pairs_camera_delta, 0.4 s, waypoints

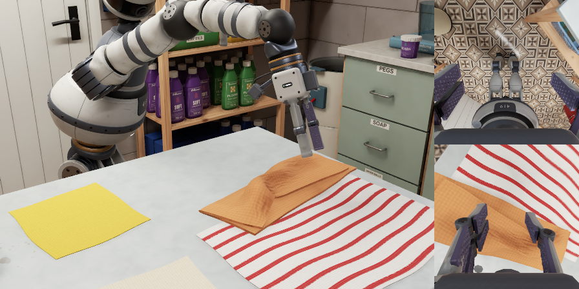R 174 1 940, 27 96 6, -33 15 -93, 56. L 28 -289 1384, 1 93 38, -16 37 -91, 120. Camera 451, -1 -93 -38

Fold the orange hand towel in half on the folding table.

R: position x=+48 y=-11 z=+62 rotation rx=+9.1 ry=+26.0 rz=+1.7 | L: position x=+0 y=+0 z=+0 rotation rx=+0.0 ry=+0.0 rz=+0.0
